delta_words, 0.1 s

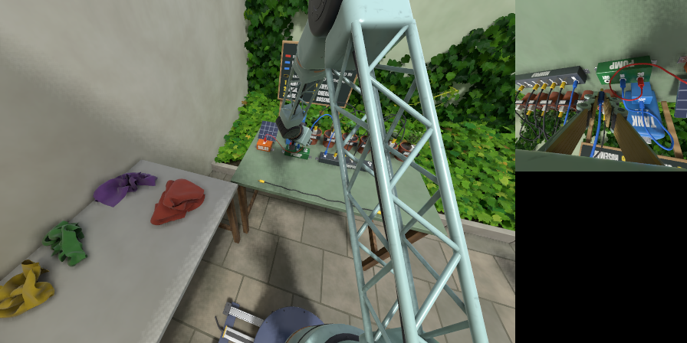R 297 632 843, 49 67 55, -76 3 65, 14. Base. Camera 782, 0 73 69, 100 0 0

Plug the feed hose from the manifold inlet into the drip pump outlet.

R right 9 down 20 away 27 tipaway 6 ccw 4 tipright 3 close 14 B500500500
